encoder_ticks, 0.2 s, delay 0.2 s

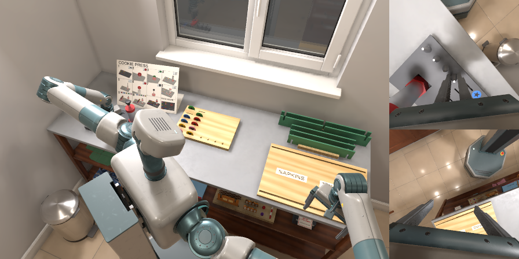R joints 106 71 -93 122 -79 98 -129, 470 -392 333, 0 0 -100, 0 100 0, 128. L joints 64 115 -113 102 -87 41 -110, 135 739 44, 1 0 -100, -100 5 -1, 19. Torso joints 722. Base. Camera -101 -451 1330, 36 53 -77, 80 -60 -4
3249,2854,995,3432,1148,3159,585,128,2774,3358,757,3206,1060,2515,791,19,722,0,0,2048

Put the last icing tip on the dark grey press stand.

3249,2854,995,3432,1148,3159,585,128,2774,3352,750,3202,1059,2509,793,0,722,0,0,2048
